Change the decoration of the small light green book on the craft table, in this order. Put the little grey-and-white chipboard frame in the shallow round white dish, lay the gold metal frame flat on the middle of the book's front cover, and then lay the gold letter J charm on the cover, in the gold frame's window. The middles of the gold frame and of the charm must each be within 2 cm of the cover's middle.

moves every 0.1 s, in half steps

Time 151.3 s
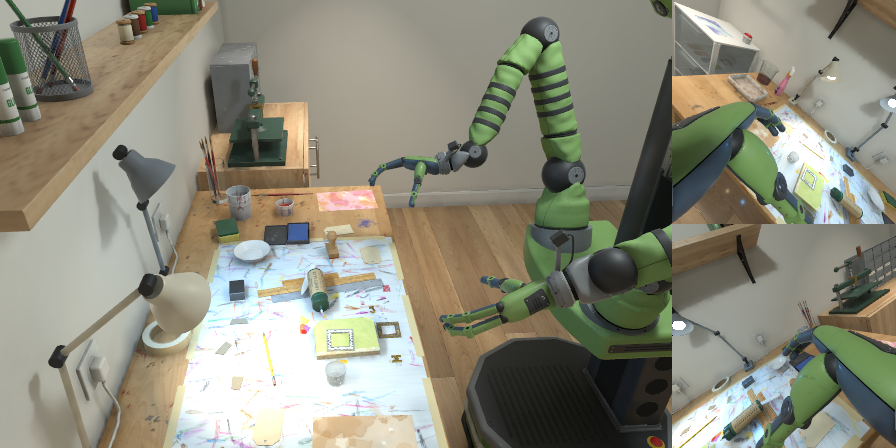C531 R536670582435551444428483567118t515472641i523610644m506610644e640580638 L558660450439548563566487574118t515527641i523390644m506390644e698596436

R501498502 L501498502
Lt508495502i500496499m500499500
Lt539471504i501482494m500490500
Lt569432490i502470487m499465495
L503498501t565397465i503456473m499457490
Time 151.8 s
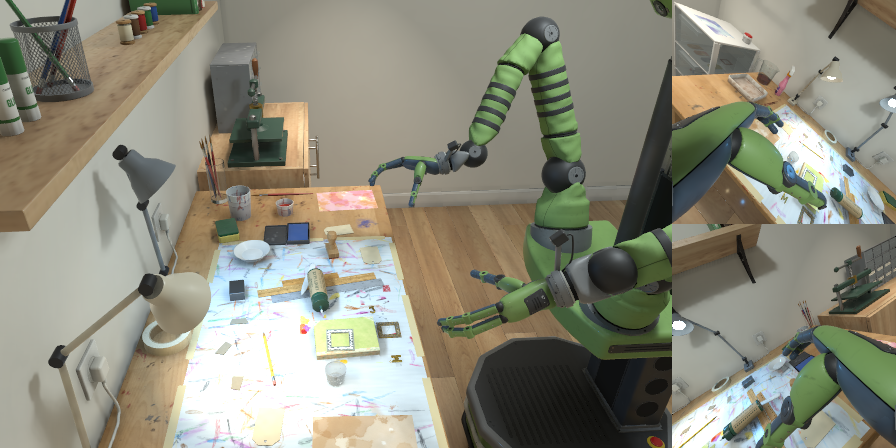C531 R536670582435551444428483567118t515472641i523610644m506610644e640580638 L558660450439549563566487574112t554501644i524373638m506377644e698596436

R503500501 Lt520385445m498452478
Lt481413452i502481484m499473484
Lt476457476i501493492m499485488
Lt488489495i501499499
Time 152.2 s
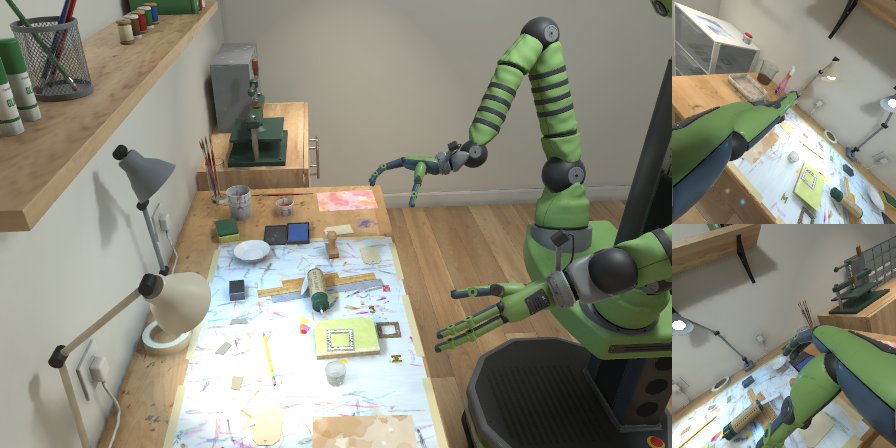C531 R536670582435551444428483567118t515472641i523610644m506610644e640580638 L558660450439548563566487574034t572384587i527340615m504331624e698596436

Lt494505509i501511510m500536522
Lt486513517i502524521m500609518
Lt475519519i503530522m501637466
Lt470519512i502530519m501600426
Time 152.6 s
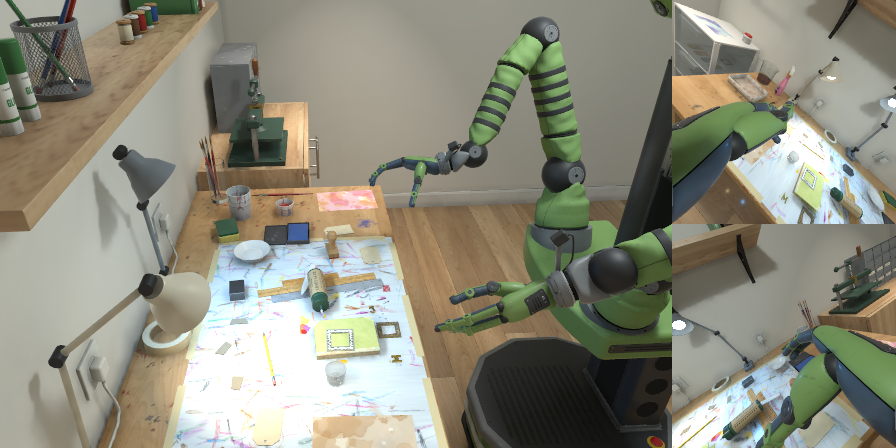C531 R536670582435551444428483567118t515472641i523610644m506610644e640580638 L558660450439549563566487574000t558395603i529360633m504435640e698596436

Lt479512505
Lt489506500
Lt496504501i500504502m500500491
Lt498502500m500498494
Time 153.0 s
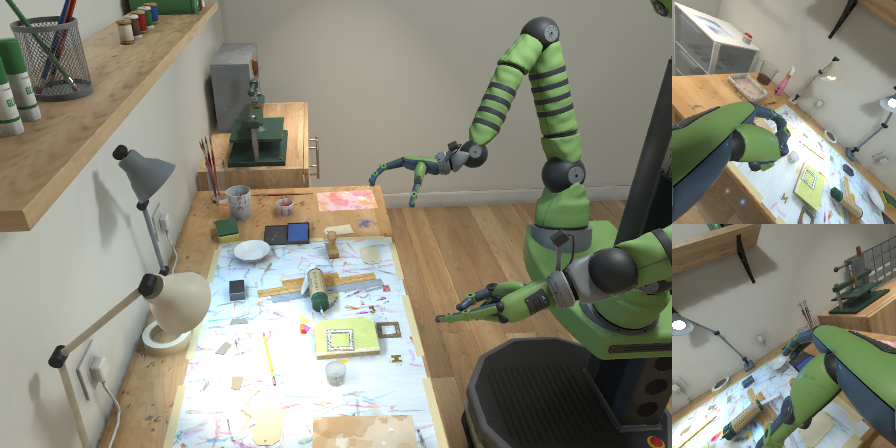C531 R536670582435551444428483567118t515472641i523610644m506610644e640580638 L558660450439549563566487574000t536407608i530380643m505472573e698596436

Rt508505502i500504499m500501500 Lt499502501
Rt539529504i501518494m500510500
Rt569568490i502530487m499534495
Rt565603465i503544473m498543490
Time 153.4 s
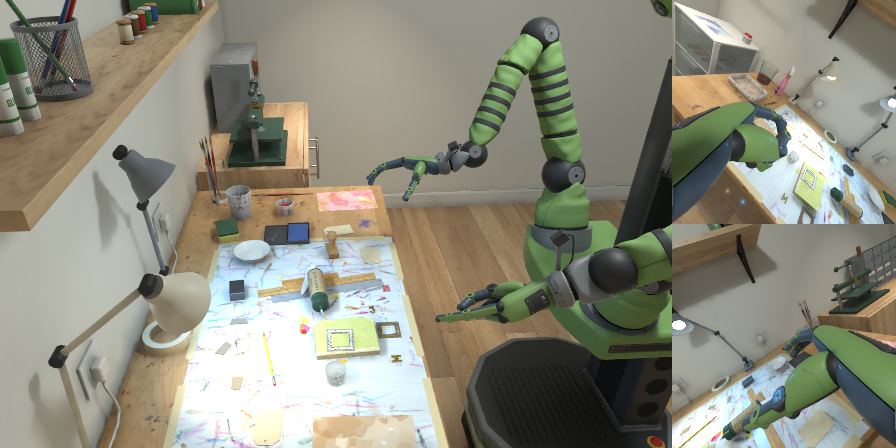C531 R536670582435551444428483567112t554498644i524627638m506623644e640580638 L558660450439549563566487574000t535409608i530381644m505470568e698596436

Rt520616445m498548478
Rt481588452i502519484m499527483
Rt476543476i501507492m500515488
Rt487511495i501501499
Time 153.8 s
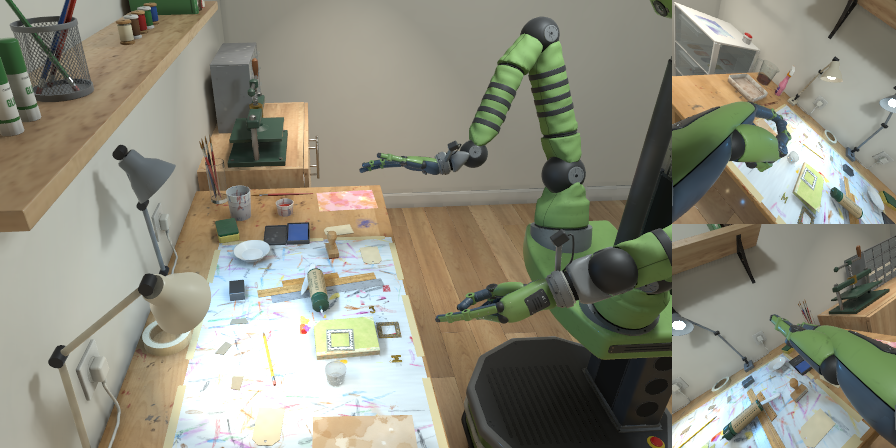C531 R536670582435551444428483567033t572616587i527660615m504669623e640580638 L558660450439549563566487574000t535409608i530381644m505470568e698596436

Rt495495510i501489510m500464522
Rt487487517i502476521m500391518
Rt476481519i503470522m501363466
Rt469480512i502470519m501400427
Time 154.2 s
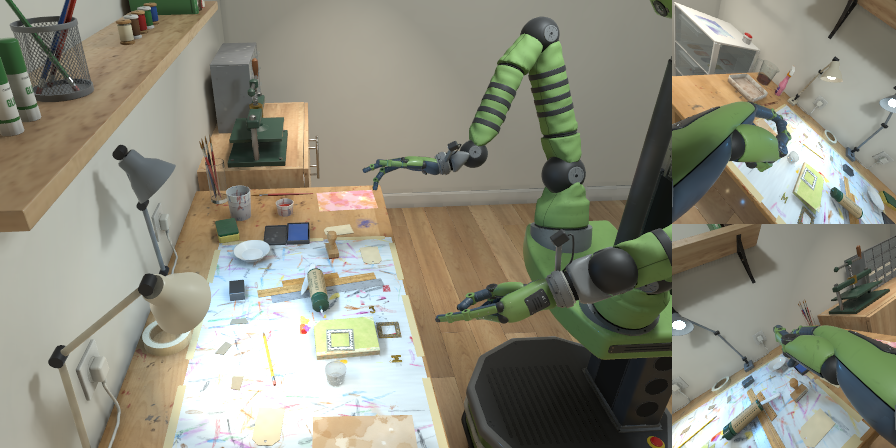C531 R536670582435551444428483567000t558606603i529640633m504565640e640580638 L558660450439549563566487574000t535409608i530381644m505470568e698596436

Rt479487505m501464429
hold
Rt496497502i500496502m500502490
Rm500501497
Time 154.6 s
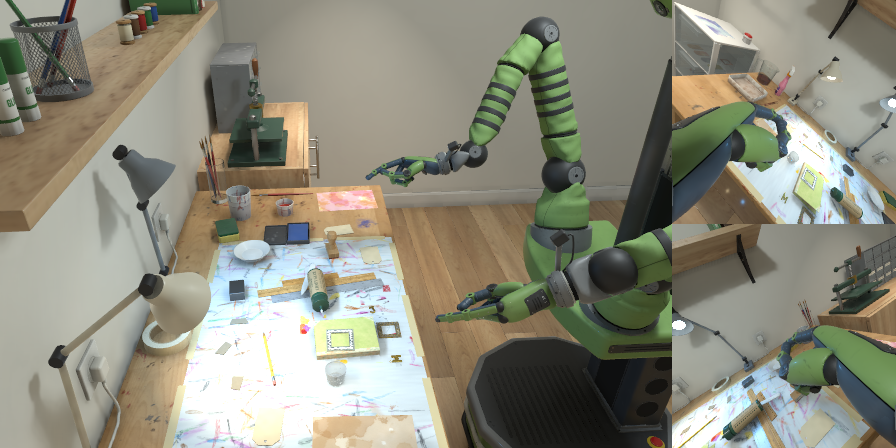C531 R536670582435551444428483567000t537593609i530620643m505530569e640580638 L558660450439549563566487574000t535409608i530381644m505470568e698596436

R495496496503498501500t498499500 L495498503496502502500
R484494486506494503500m500500499 L487496505493508504500
R469492471512486505500 L472496508486514508500
R457490457516480509500 L460494510481522510500
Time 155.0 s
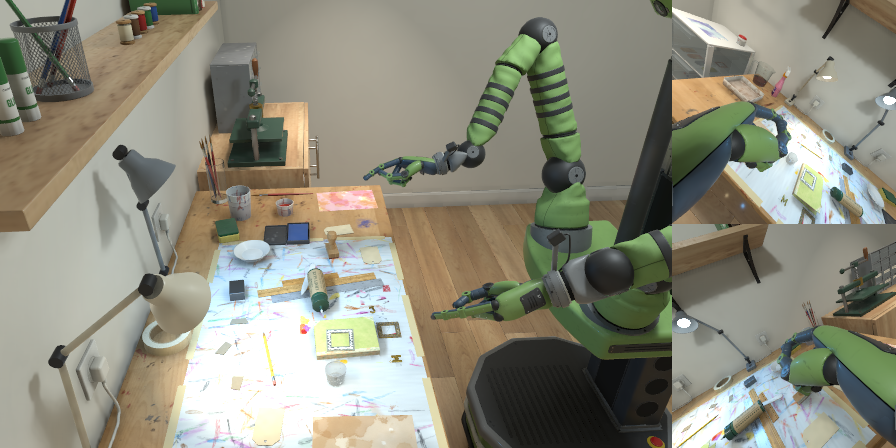C531 R533669579436552443426479564000t535592609i530619644m505530568e638580637 L556660450440550563569491572000t535409608i530381644m505470568e696597434

R447488447522476511500 L450496513475526513500
R441488441524474512500 L445496516474530516500
R438488440526472511500 L445498516473530517500
R440490439524470512500 L448500517473530517500
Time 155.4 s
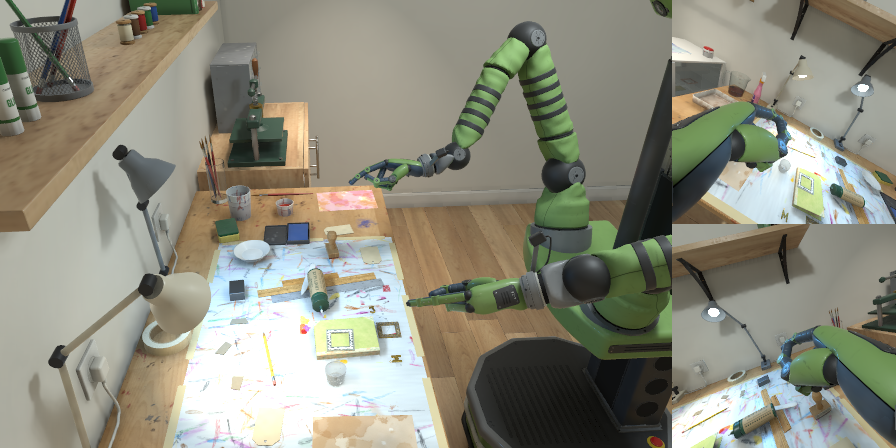C531 R523668569442556441419466548000t535592609i530619644m505530568e629582634 L547660453447555565581508558000t535409608i530381644m505470568e688604423

R443492440524470512500 L449500516472530515500
R443494440525472514500 L452502517472530515500
R446494441525472514500 L454504516472532515500
R448496441525472514500 L456506515473532517500
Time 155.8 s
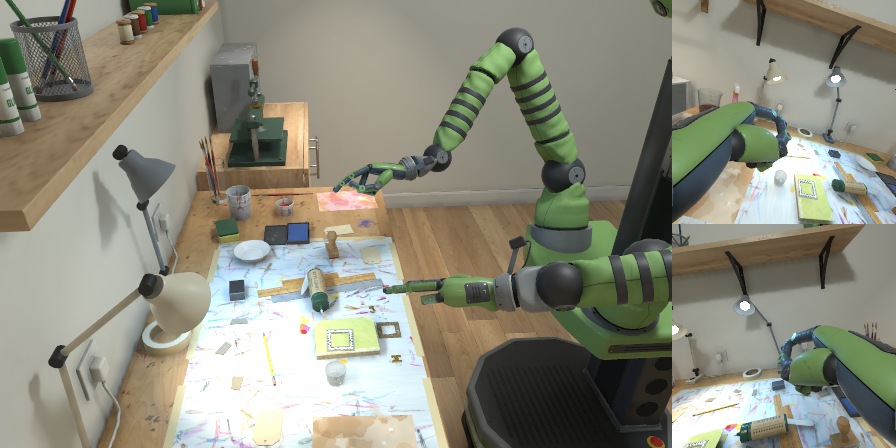C531 R512667557448562441415453526000t535592609i530619644m505530568e620586630 L538661455455562564589525539000t535409608i530381644m505470568e678614413

R452498444527470513500 L458506515471530518500
R456502447527470513500 L460508515471530518500
R460504451524470512500 L463512515472530515500
R466506453524472512500 L465514514472530515500
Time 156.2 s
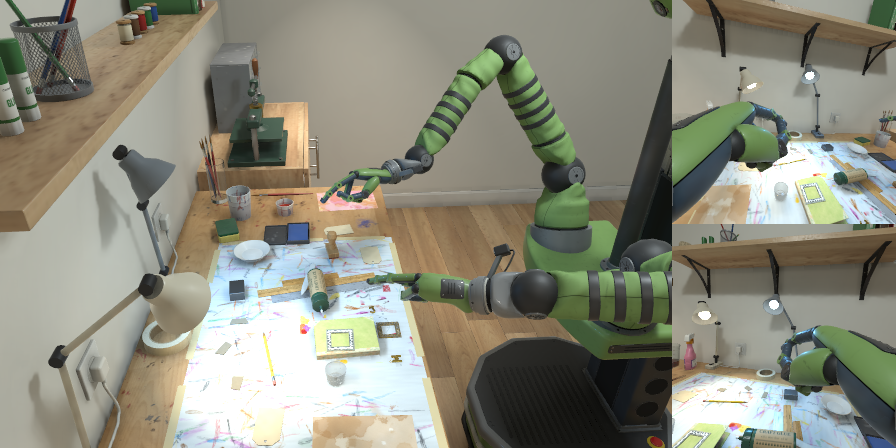C531 R504668547454568443417445501000t535592609i530619644m505530568e611590626 L530663457460569561591539515000t535409608i530381644m505470568e667626405

R471508454524472512500 L466518513472530515500
R476512456527472513500 L470518512473532517500
R479516461525470514500 L470522512473532517500
R482518462524470512500 L472524511473532517500
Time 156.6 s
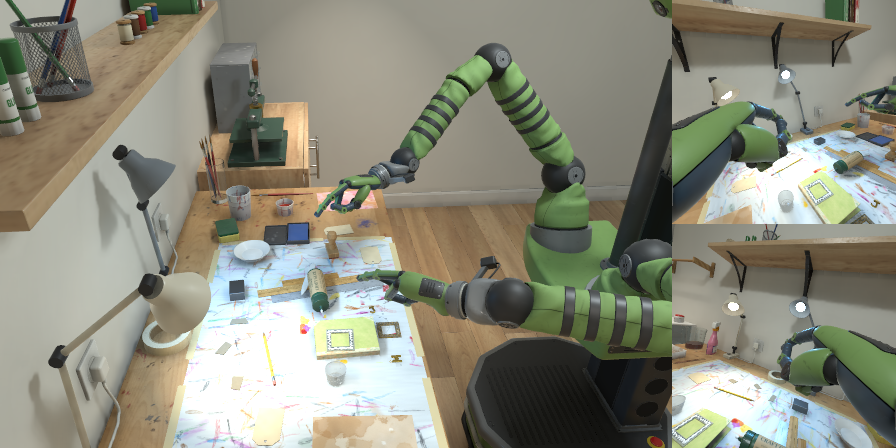C531 R499671539458574447423440477000t535592609i530619644m505530568e604594624 L524667459465575556587548489000t535409608i530381644m505470568e657640400

R486522465524472512500 L472526511470530516500
R489524467526472511500 L472528508472530515500
R493526470527470513500 L474530507472530515500
R493530474526470511500 L475534504473532517500
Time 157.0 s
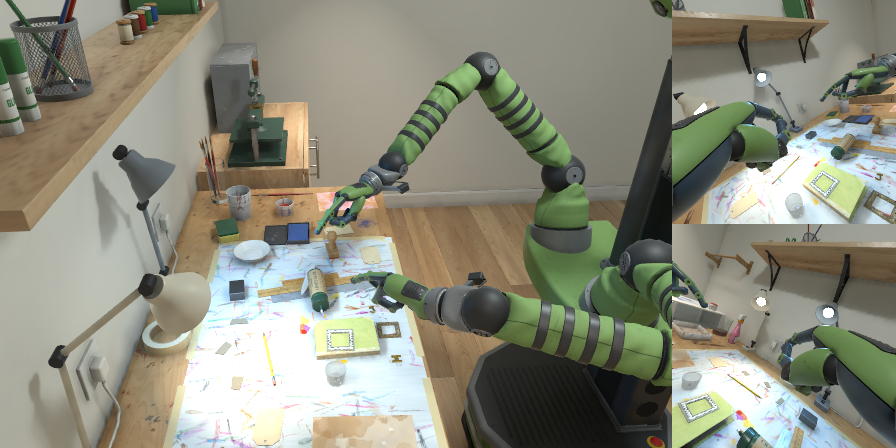C531 R497676532462580453434441453000t535592609i530619644m505530568e598600624 L519673460467581548577552464000t535409608i530381644m505470568e647652398

R498532476524470512500 L477536503473532517500
R502534478524472512500 L476538502472532515500
R505536484524472512500 L478538501472530515500
R508536485524474510500 L479536500474528514500
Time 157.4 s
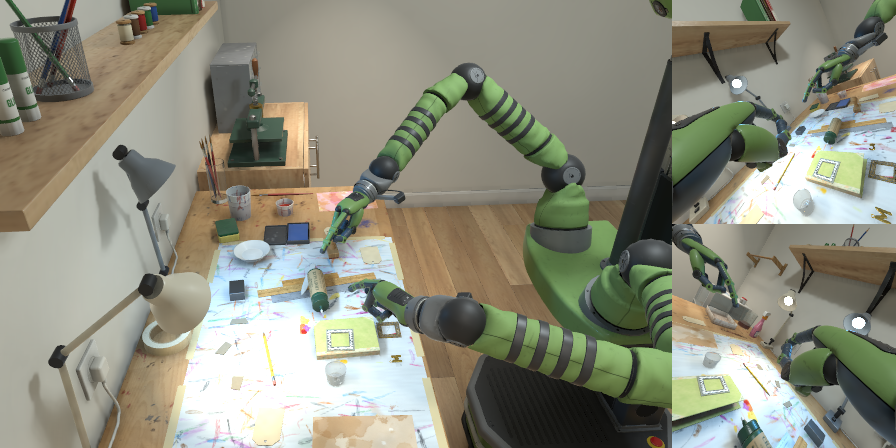C531 R497683528464584460449446433000t535592609i530619644m505530568e590609629 L514681459468586540563551441000t535409608i530381644m505470568e637662400

R508536489522474511500 L481536499475526513500
R510530493522476511500 L482536496475526513500
R509530500522476511500 L482538496475526513500
R512528501522474511500 L483538493474528514500
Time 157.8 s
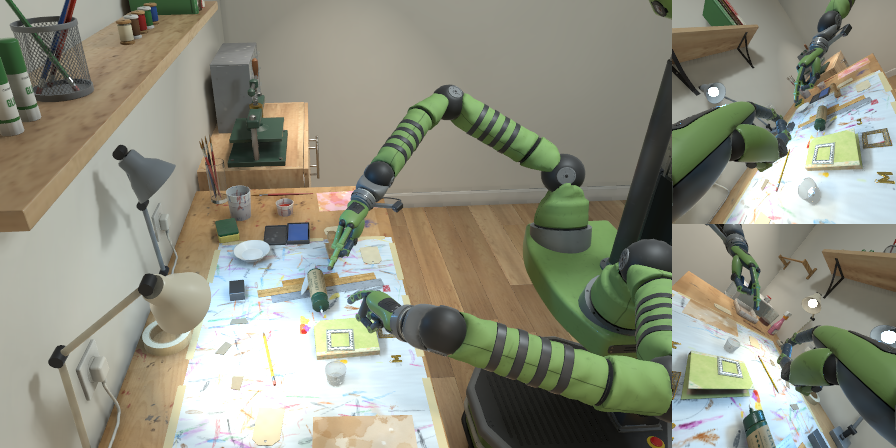C531 R498690527464587467463454419000t535592609i530619644m505530568e580629641 L511688458466589532547545424000t535409608i530381644m505470568e630667402

R513534500524472512500 L486538491472530515500
R516538500524470512500e481556508 L491538491472530515500e469498514
R514540501524470512500e479568502 L494538489472530515500e475494513
R510540502524474510500e478568498 L496534488472530515500e478496514
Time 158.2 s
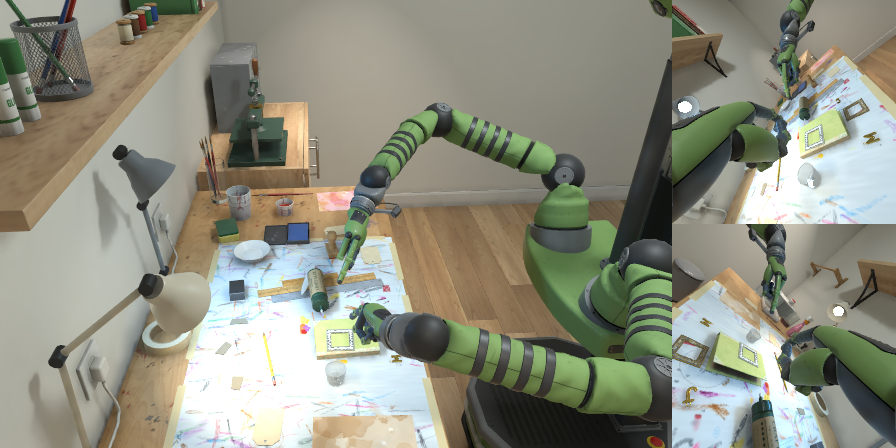C531 R500696527462589474482466408000t535592609i530619644m505530568e576643644 L508695456463590523527534410000t535409608i530381644m505470568e625669404

R504544503521476509500e480562492 L494536489474528514500
R496544493515482508500e483542482 L479542495482520509500
R488550486509490504500e480542472 L466552505e460514523
R482558478505496502500 L460564515e460512523
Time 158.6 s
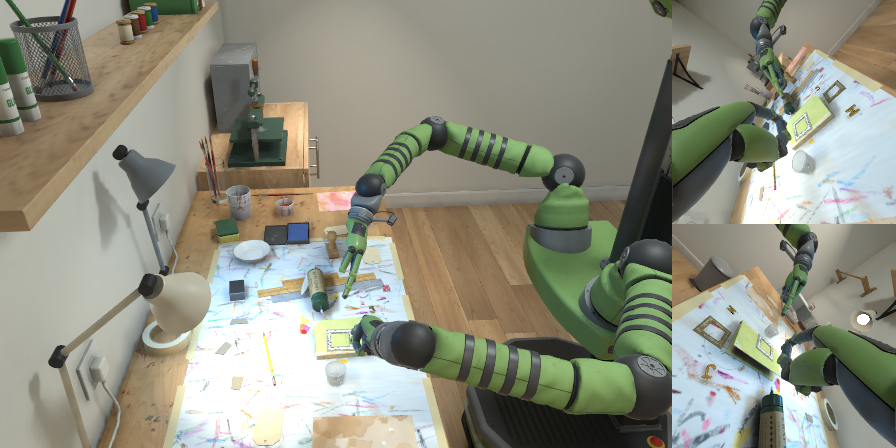C531 R499705527461590479495475403000t535592609i530619644m505530568e572653642 L504704454460590517513524404000t535409608i530381644m505470568e620671407

R479560477 L464568522e466514521
R484554479 L475560520e477524517
R491544482 L485548519
R495526491 L492528511
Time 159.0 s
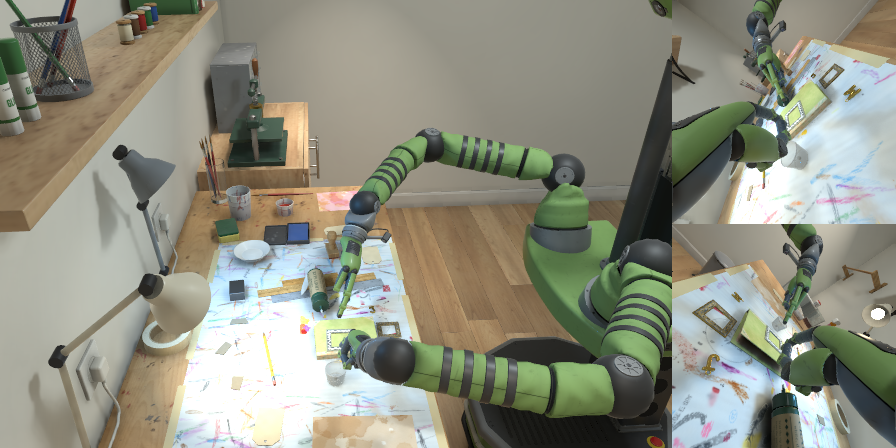C531 R496715522461590480495476403000t535592609i530619644m505530568e569659637 L499715457460590517513524404000t535409608i530381644m505470568e615674410

hold
hold
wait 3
R503496501 L504496503
R504494503 L505494504
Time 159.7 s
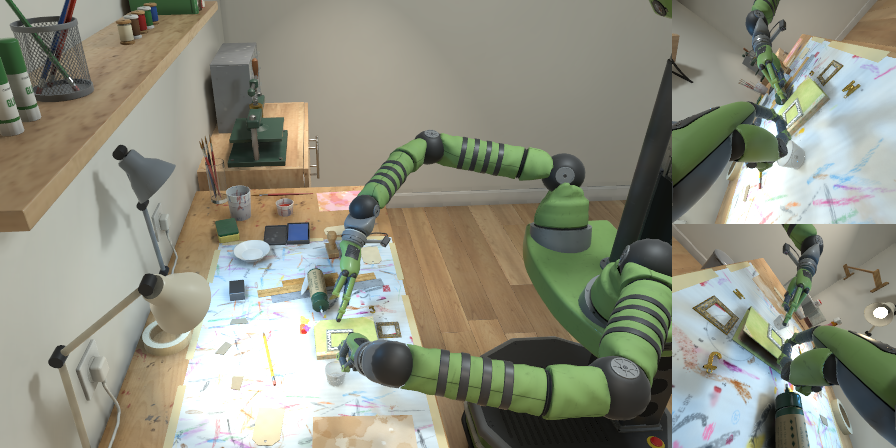C531 R495717522461590480495476403000t535592609i530619644m505530568e569660636 L498717458460590517513524404000t535409608i530381644m505470568e614675411

hold
hold
hold
R504508500 L499508503
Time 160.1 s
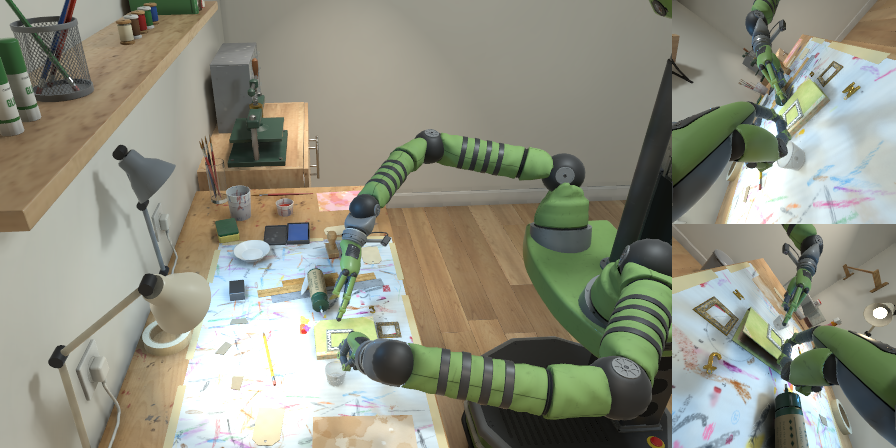C531 R496717522461590480495476403000t535592609i530619644m505530568e569660636 L499717458460590517513524404000t535409608i530381644m505470568e615675410

R506520499 L498518505500502500500e496502505
R508526498500502500500 L498526505e494502506
R506526499 L498524505e489498506
R504520500 L500520504500502500500e496502505
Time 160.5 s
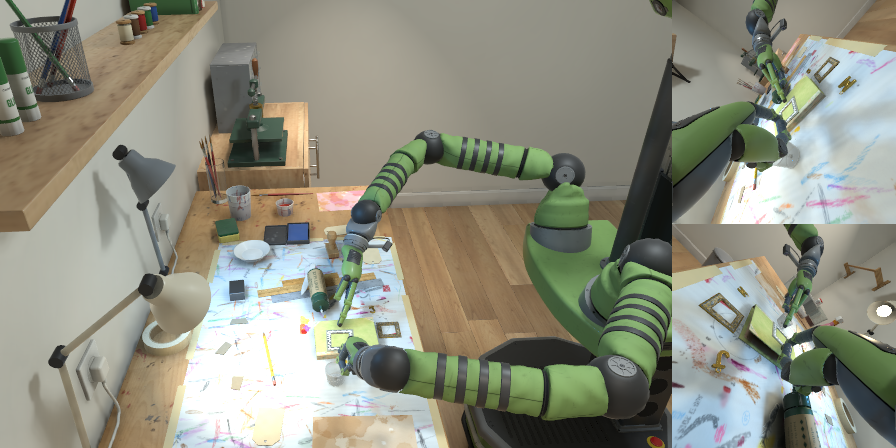C531 R497721522461590480494476403000t535592609i530619644m505530568e569660636 L498721459460590518512524404000t535409608i530381644m505470568e614675411

R503520501 L502518504
R503508496 L501506506
R502504492 L503504510
R502498490 L502500512
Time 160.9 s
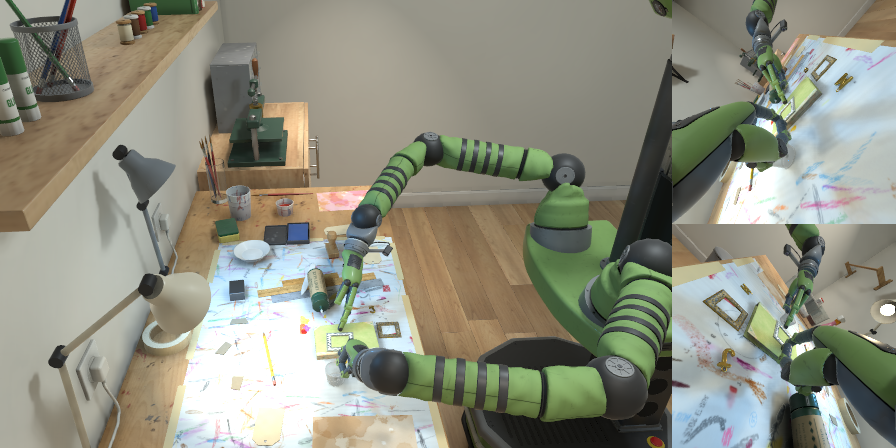C531 R497723520461590480494476403000t535592609i530619644m505530568e569661635 L498723460460590518511525404000t535409608i529381644m505470568e613676411

R502498490i499500499 L501500515498500501500
hold
R503498496 Li500500499
R502492499i500502499 L502496504
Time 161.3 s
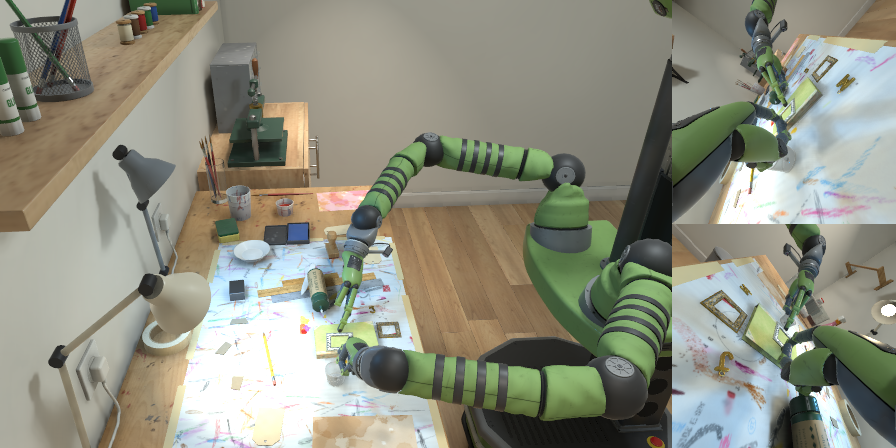C531 R497723519461590480494476403000t535592609i529617644m505530568e568661634 L498723461460590518511525404000t535409608i529382644m505470568e613676411

R502486499i500501500 L502490504i501499499
R503478501 L502480504
R503472501i501501500 L502472504i501499500
R501470502i501503499 L501468502
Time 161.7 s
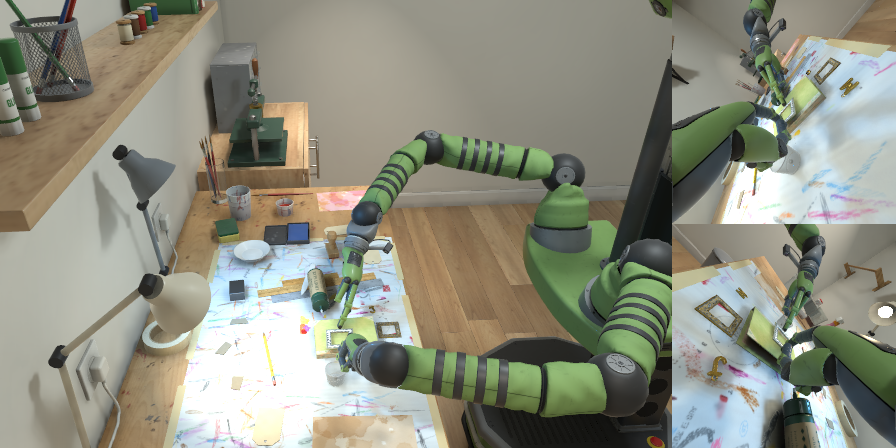C531 R497720519461590480494476403000t535592609i529616644m505530568e569659634 L498720461460590518511524404000t535409608i530383644m505470568e613674411

R501474502i501504499 L501472502i500498499
R501482502 L501482502i500497499
Ri501505499
hold
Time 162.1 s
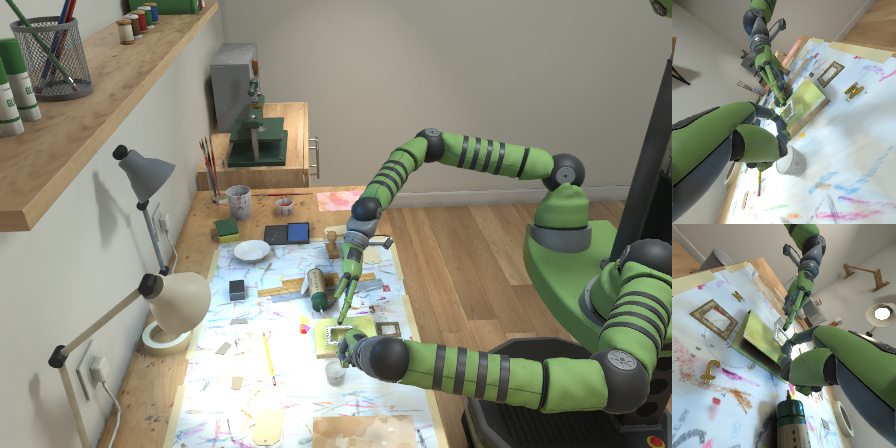C531 R497717519461590480494476403000t535592609i530618644m505530568e569658634 L498717461460590518511524404000t535409608i529384644m505470568e613672411

L502496504i501496499
Ri501505498 Li501495498
R503500501 L502498504i501494498
R502508499i500506497 L502508504i501493498
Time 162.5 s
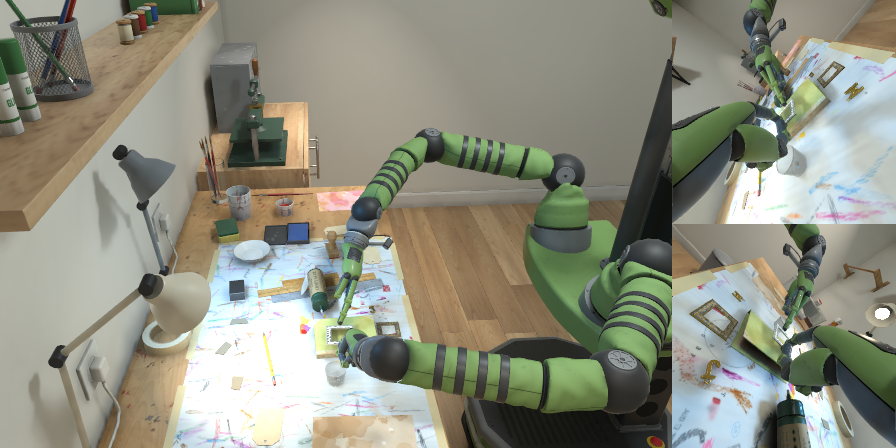C531 R497717520461590480494476403000t535592609i530618644m505530568e569658634 L498717461460590518511524404000t535409608i529384644m505470568e613672411

R502518499i500506497 L502518504i501493498
R502524499 L502522504i501493498
R502522499 L502522504i501493497
R502520499 L502518504
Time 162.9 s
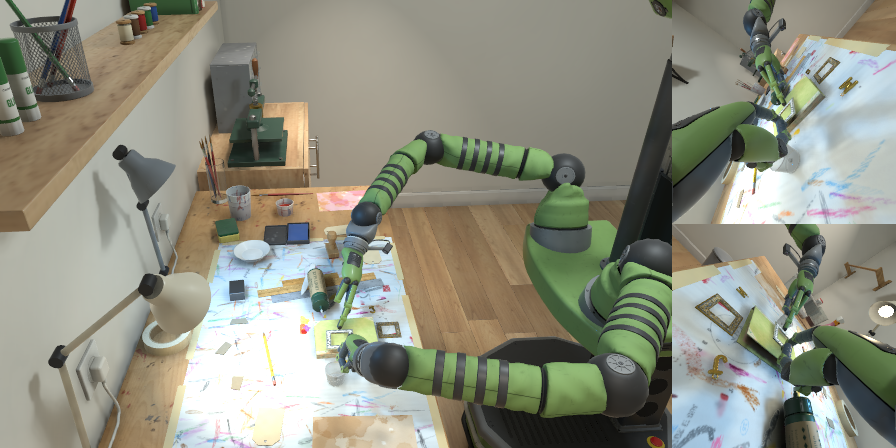C531 R496721519461590480494476403000t535592609i529618644m505530568e569659634 L498721461460590518511524404000t535409608i530383645m505470568e613674411

R502516499i501507497e499514498 L500516504i501492497
Re500512500 Li501492497
hold
R504498503 L504500503i501492496
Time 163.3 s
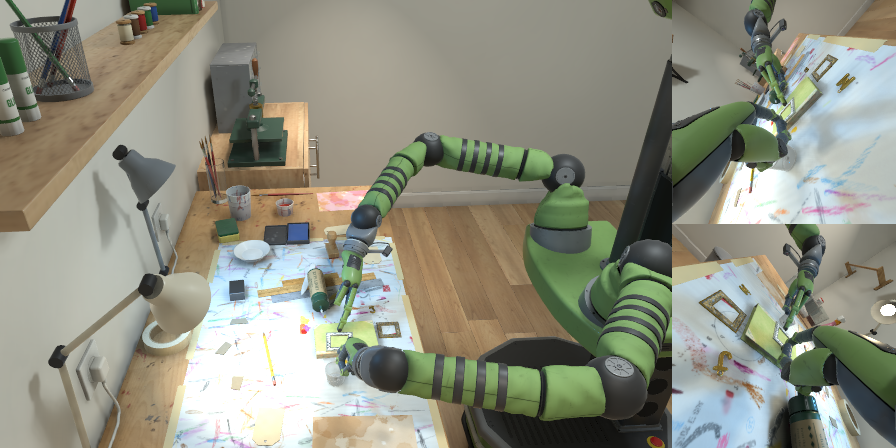C531 R496723520461590480494476403000t535592609i529618644m505530568e569661634 L498723461460590518511524404000t535409608i529381644m505470568e613676411

R504498507i501508497 L504500498
R503498510 L503500494i501493496
R501496511 L502496492
R501486511 L503480494i501498499
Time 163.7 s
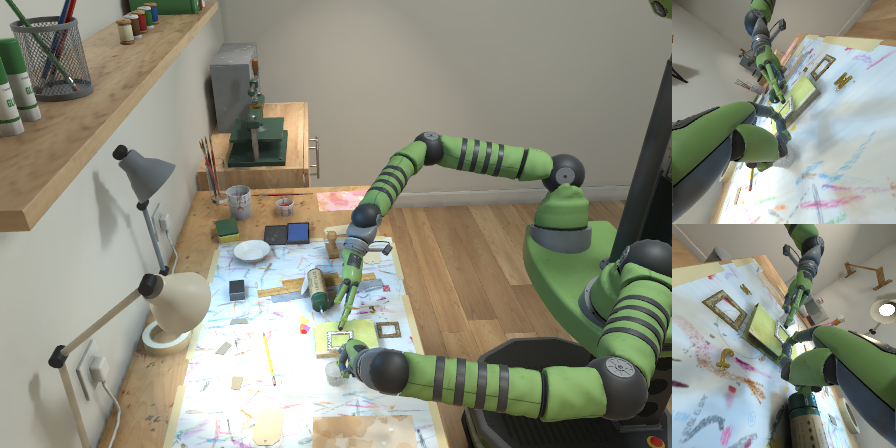C531 R497723521461590480494476403000t535592609i530624642m505530568e569661635 L498723459460590518511524404000t535409608i530375641m505470568e614676411

R502474508i501501499 L503458494i501497499
R502466508i500498501 L506430494i500503502
R503466505i499495502 L511410494i499506503
R503476505i499495502 L523402497
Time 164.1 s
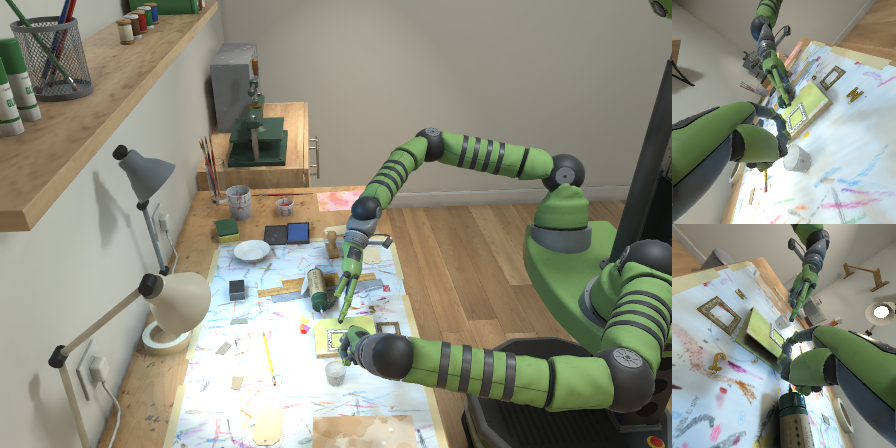C531 R497718522461590480494476403000t535592609i530622642m505530568e570658636 L499711458460590518511524404000t535409608i530378643m505470568e614670410

L535402497
Ri500498501 L554410499
L570418503i500501500
R501498502 L589426505
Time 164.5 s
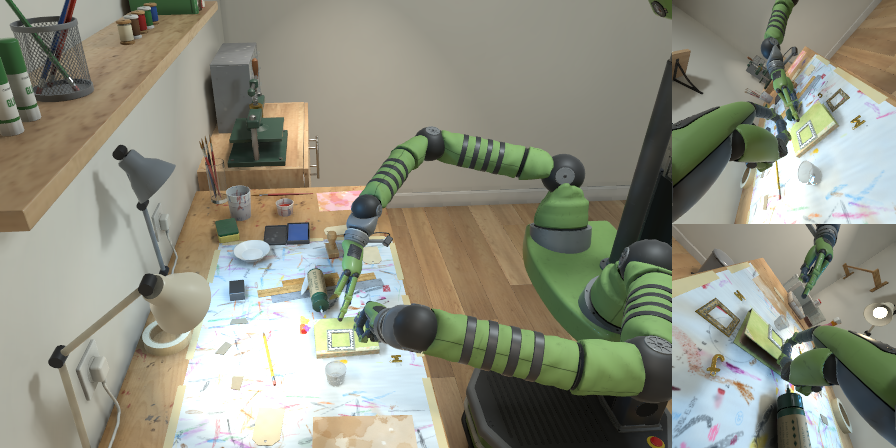C531 R497717522461590480494476403000t535592609i530619644m505530568e570657637 L509695458459590517512524404000t535409608i530381644m505470568e622661407

L604430508
L611434509
L614436509
L614436509
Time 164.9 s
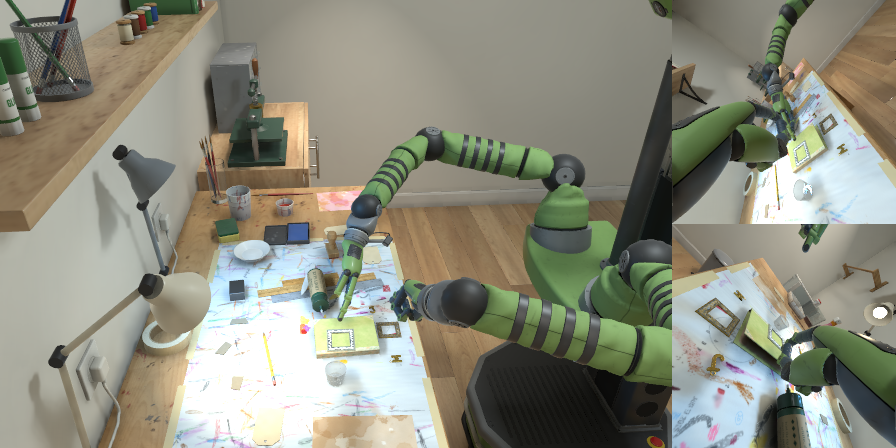C531 R497717522461590480494476403000t535592609i530619644m505530568e570658637 L529683459459590517512524404000t535409608i530381643m505470568e639652401

L616436508
L616436508
L614436509
L608440510
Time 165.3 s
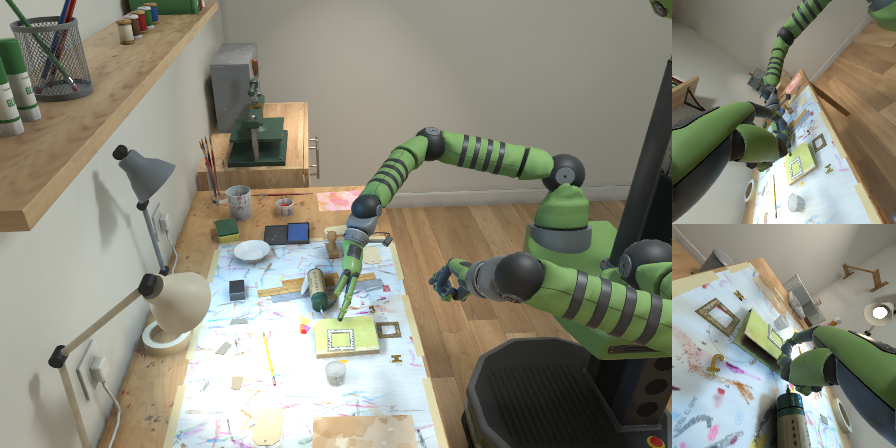C531 R497717522461590480494476403000t535592609i530619644m505530568e570658636 L549672461459590517512524404000t535409608i530381643m505470568e658644398

L598444509
L576456507
L555470505
L530484505
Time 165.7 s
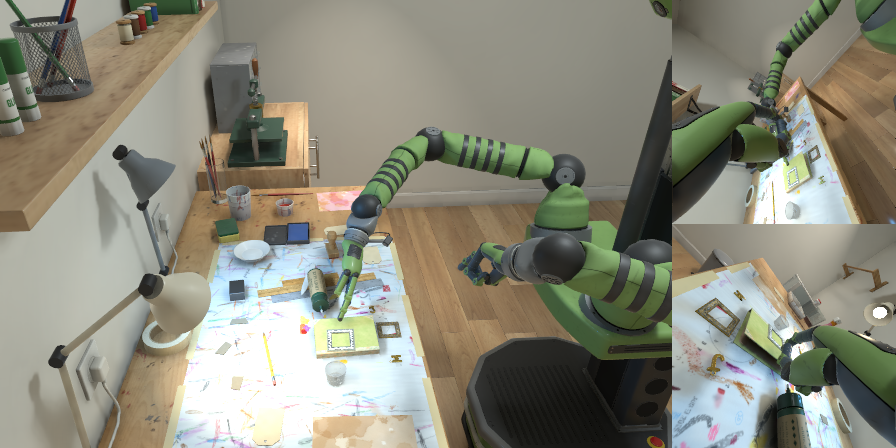C531 R497717522461590480494476403000t535592609i530619644m505530568e570658636 L562665462459590517512524404000t535409608i530381643m505470568e671641399

L513492502
hold
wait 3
L503496501
L504494498
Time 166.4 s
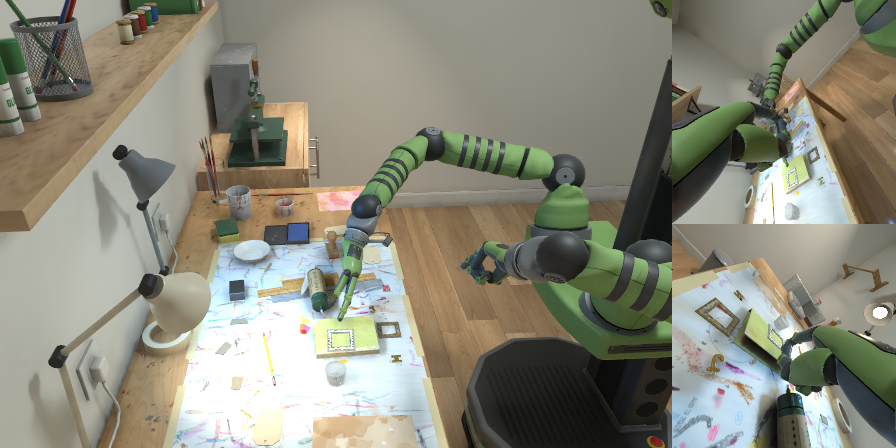C531 R497717522461590480494476403000t535592609i530619644m505530568e570658636 L563664462460590518511524404000t535409608i530381643m505470568e672641399

L505488493498498501500e509486504
Re498506501 L505482488496496502500e515476508
L507474483495496503500e520468512
L508468477496494505500e524466515
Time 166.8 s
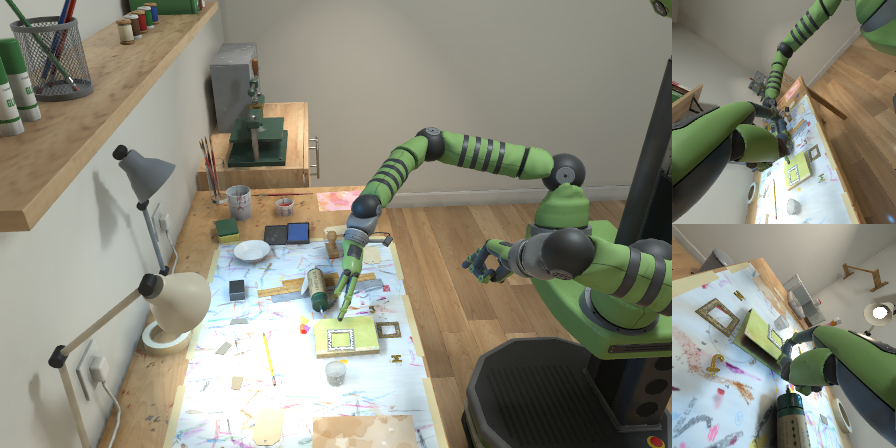C531 R497717522461590480494476403000t535592609i530619644m505530568e570658637 L563662459459590515513523403000t535409608i530381643m505470568e675637400

L508462473496494505500e528460519
L510456472494492506500e530454522
L512452471491492505500e531446529
L512446471489492506500e532438535
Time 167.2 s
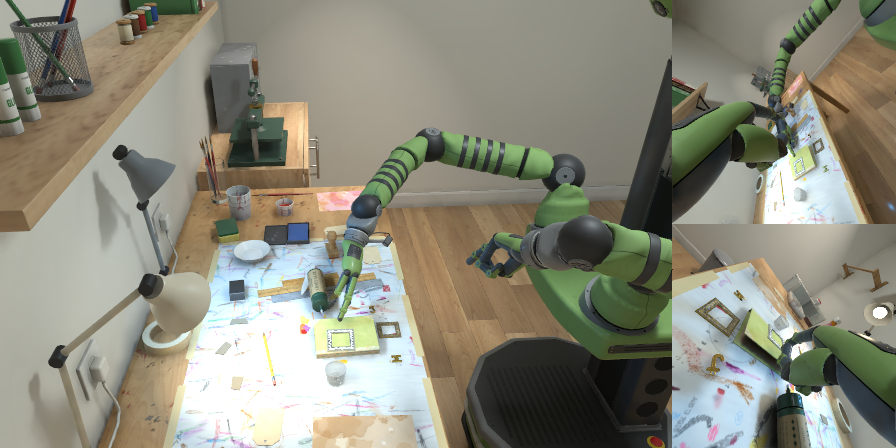C531 R497717522461590480494476403000t535592609i530619644m505530568e570658637 L565655454455589510517520403000t535409608i530381643m505470568e681630404

L512442471489492506500e532432542
L511440474489492506500e530428548
L509438479487492505500e528426553
L507434483487494505500e522422558
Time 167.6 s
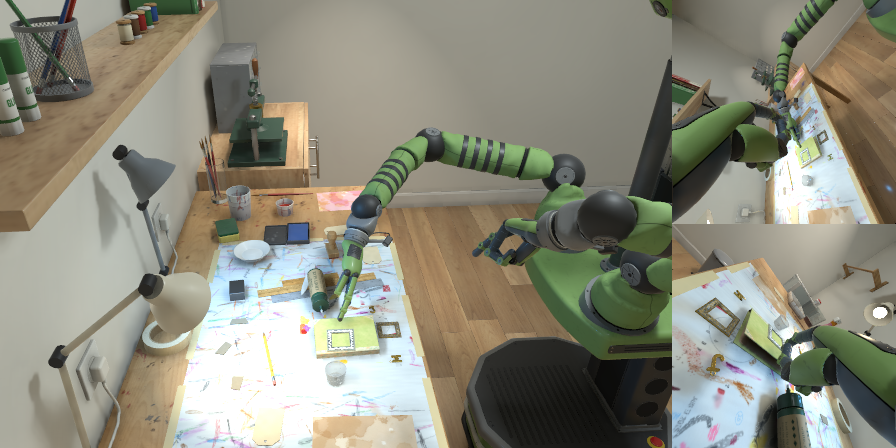C531 R497717522461590480494476403000t535592609i530619644m505530568e570658637 L566644448452588502521514403000t535409608i530381643m505470568e687617412

L503434489487494505500e517420566
L500436496487494505500e509420572
L493440504484496504500e500420577
L487444509483498502500e489420581
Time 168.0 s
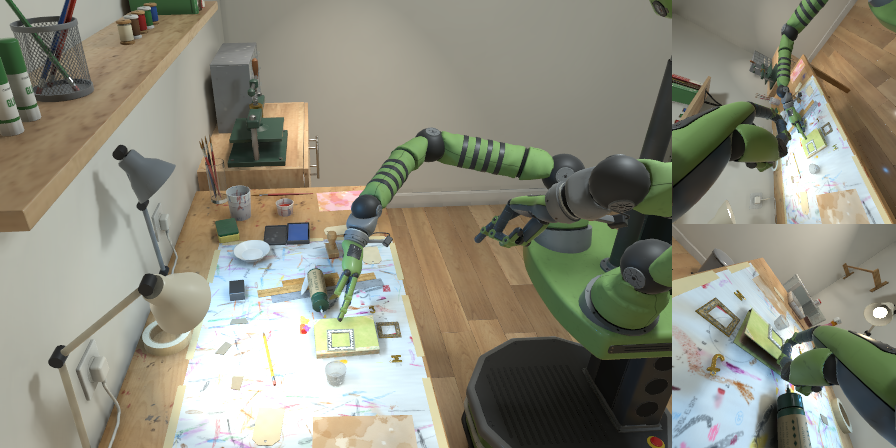C531 R497717522461590480494476403000t535592609i530619644m505530568e570658637 L566633446450586493524506403000t535409608i530381643m505470568e689603424

L478450514485500501500e479422584
L470458520487500500500e467428586
L460468526487502500500e455434585
L452478530487502498500e444440582
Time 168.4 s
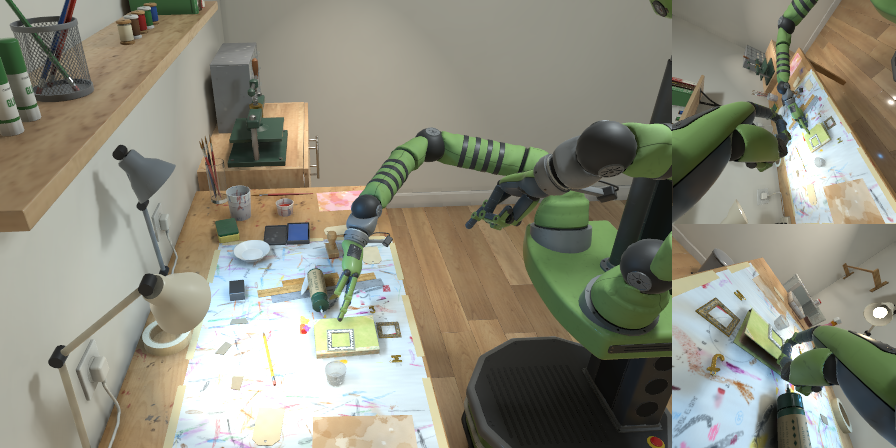C531 R497717522461590480494476403000t535592609i530619644m505530568e570658637 L560625448450585485524497403000t535409608i530381643m505470568e684590440

L444490532489504497500e432448577
L438504533491506496500e421458574
L431518532493506495500e413466567
L426530531496508493500
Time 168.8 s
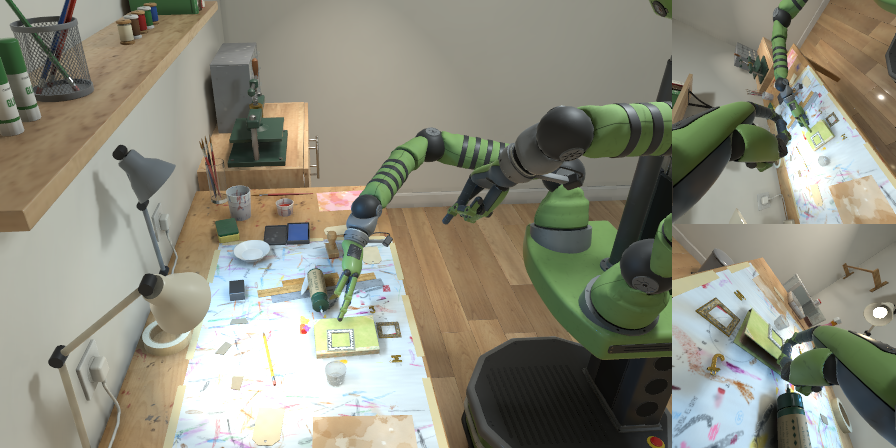C531 R497717522461590480494476403000t535592609i530619644m505530568e570658637 L549625453452586482520491403000t535409608i530381643m505470568e671581453

L421542526499508494500
L419556523501508493500e395496540
L420566520503508494500e393508530
L422576515506508494500e392518519
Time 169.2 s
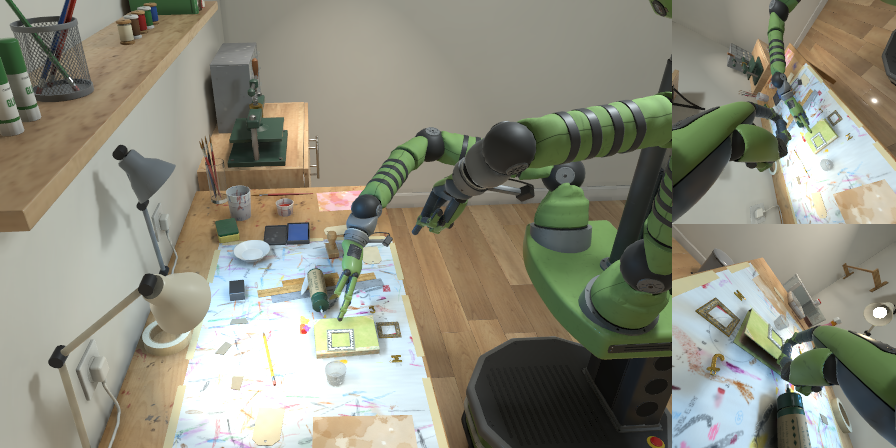C531 R497717522461590480494476403000t535592609i530619644m505530568e570658637 L534635458455588484515490402000t535409608i530381643m505470568e652580461

L424584511509508495500e395526511
L429590506511506494500e397532503
L433594502513506495500e401540494
L437596497513504495500e407546486
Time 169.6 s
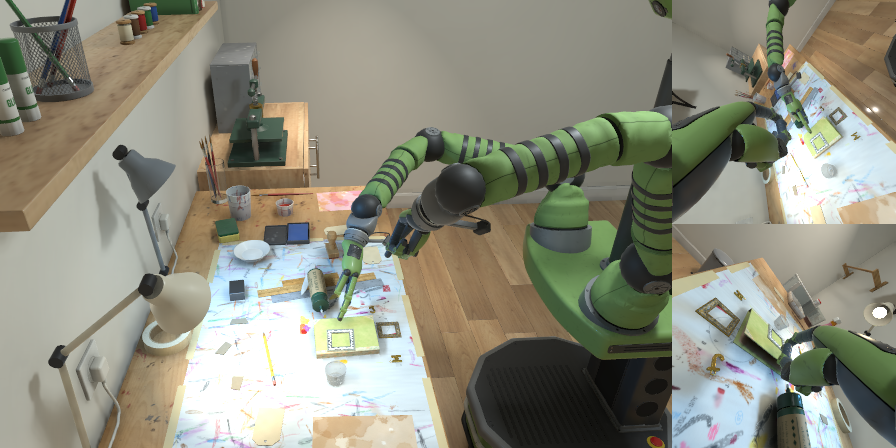C531 R497717522461590480494476403000t535592609i530619644m505530568e570658637 L521651459459591492510496401000t535409608i530381643m505470568e634585462

L444596493514504497500
L450596491515502499500
L455592488518502500500
L461590487518500500500
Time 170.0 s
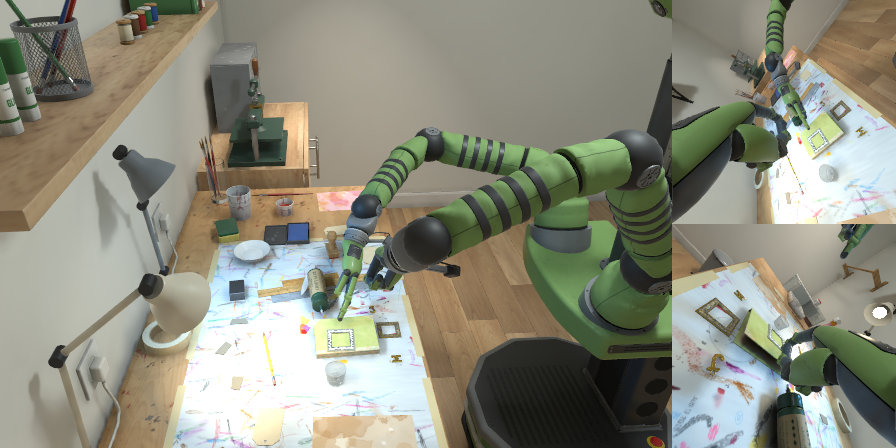C531 R497717522461590480494476403000t535592609i530619644m505530568e570658637 L511669458461592502508505400000t535409608i530381643m505470568e619594458

L467584486516498500500
L474578485516498500500
L478568484514498501500e460552467
L481562485512498501500e467550468
